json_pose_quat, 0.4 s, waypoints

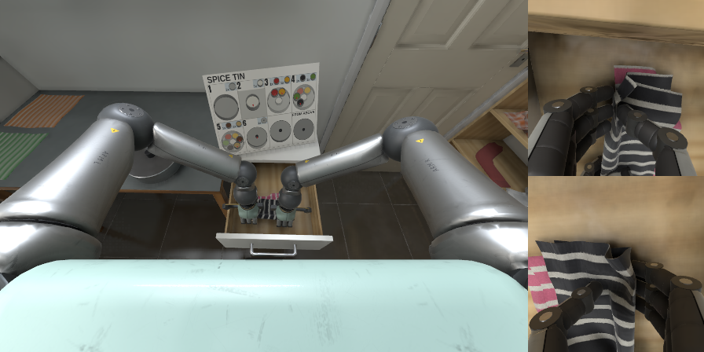R 383 -85 617, 7 0 -100, -100 2 -7, 29, tips 0 -25 145, 23 22 147, 0 22 147, -23 23 147. L 381 58 640, 5 0 -100, 100 -2 5, 1, tips 0 9 144, 23 -11 147, 0 -9 146, -23 -11 146. Base. Head 0 58. Camera 124 0 1372, 53 0 -85, 0 -100 0
{"right": {"position": [0.383, -0.085, 0.617], "rotation": [0.024, -0.698, 0.715, -0.027], "gripper": 0.029, "thumb": [0.000, -0.025, 0.145], "index": [0.023, 0.022, 0.147], "middle": [0.000, 0.022, 0.147], "ring": [-0.023, 0.023, 0.147]}, "left": {"position": [0.381, 0.058, 0.640], "rotation": [0.015, 0.715, 0.698, 0.018], "gripper": 0.001, "thumb": [0.000, 0.009, 0.144], "index": [0.023, -0.011, 0.147], "middle": [0.000, -0.009, 0.146], "ring": [-0.023, -0.011, 0.146]}, "base": [0.000, 0.000, 0.000], "head": [0.000, 1.012]}

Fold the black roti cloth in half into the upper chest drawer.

{"right": {"position": [0.384, -0.085, 0.615], "rotation": [-0.001, -0.698, 0.716, 0.000]}, "left": {"position": [0.381, 0.059, 0.640], "rotation": [0.017, 0.716, 0.698, 0.021], "gripper": 0.000, "thumb": [0.000, 0.007, 0.143], "index": [0.023, -0.012, 0.147], "middle": [0.000, -0.002, 0.143]}, "head": [0.002, 1.012]}
